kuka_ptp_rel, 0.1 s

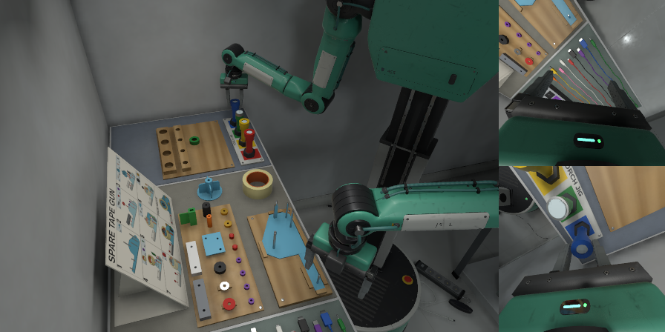R joints -10 9 89 97 11 -106 62, 24 -691 116, -1 1 -100, 53 -85 -1, 42. L joints 72 15 -87 73 74 -83 59, 652 31 253, 0 0 -100, 0 100 0, 110. Torso joints 931. Base. Camera 1105 118 929, -62 -42 -66, -57 82 1

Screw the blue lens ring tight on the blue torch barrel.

R: PTP_REL {A1 -2.73, A2 0.07, A3 -2.25, A4 0.13, A5 2.95, A6 0.79, A7 -7.55}
R: GRIP(56.0)
